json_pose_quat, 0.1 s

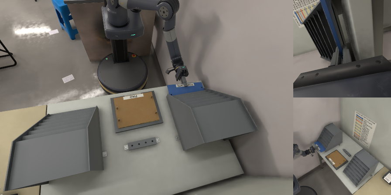R 643 340 34, 100 -7 0, 0 0 -100, 8. Base. Camera 1041 -71 798, -42 17 -89, 22 97 8
{"arm": {"position": [0.643, 0.340, 0.034], "rotation": [0.483, -0.484, 0.516, -0.516], "gripper": 0.008}, "base": [0.000, 0.000, 0.000]}

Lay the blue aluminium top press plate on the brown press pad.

{"arm": {"position": [0.616, 0.340, 0.039], "rotation": [0.491, -0.478, 0.507, -0.524], "gripper": 0.000}}
